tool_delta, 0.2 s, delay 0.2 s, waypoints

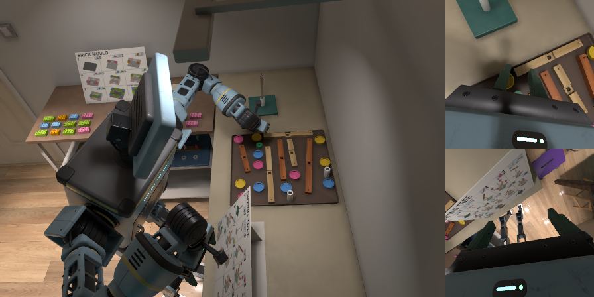R -164 870 367, 0 100 0, -40 0 -92, 110. L 49 1176 1150, 33 79 52, 79 7 -61, 37. Base. Camera 1274, -9 75 66, 99 12 0

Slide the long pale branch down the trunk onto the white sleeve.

R500500500500500500500 L441572458518495482501 B499500500
